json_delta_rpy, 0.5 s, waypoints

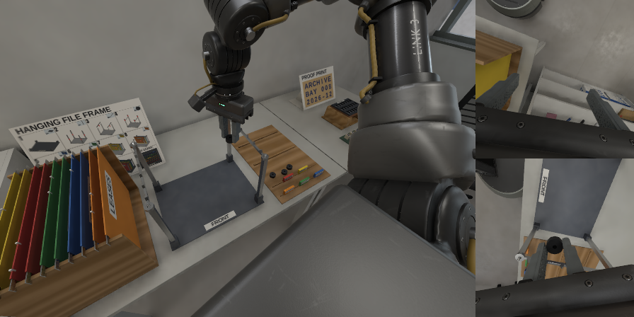R 433 -273 317, 0 -1 -100, 95 30 0, 26. L 408 442 302, 0 0 -100, 0 100 0, 110. Base. Head -38 47. Camera 113 -49 642, 54 -42 -73, -62 -79 0

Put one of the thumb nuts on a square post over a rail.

{"right": {"position": {"x": -10.0, "y": 132.5, "z": -0.3}, "rotation": {"roll": 0.4, "pitch": 0.1, "yaw": 38.8}, "grip": 0.00}, "left": {"position": {"x": 0.0, "y": -0.1, "z": 0.0}}}
